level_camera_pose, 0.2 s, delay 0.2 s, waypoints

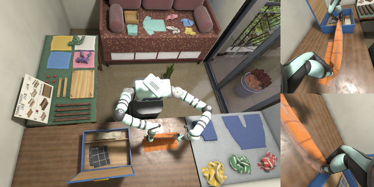R 192 1364 274, -29 91 31, 16 36 -92, 0, tips 12 30 106, 16 39 104, 3 41 106. L 464 1376 299, -5 85 52, 64 -37 67, 0, tips 14 -34 105, 17 -40 105, 6 -41 107. Base. Camera 1580, 8 89 45, 100 -9 0
R548841319471591531516536408000t500500500i500500500m500500500 L616844325495585552564463567000t500500500i500500500m500500500 B500500500

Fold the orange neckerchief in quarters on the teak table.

R548844322471590533515539409000t502521492i499489495m501492496 L616847328495586551564464567001t500480492i499510496m499509495
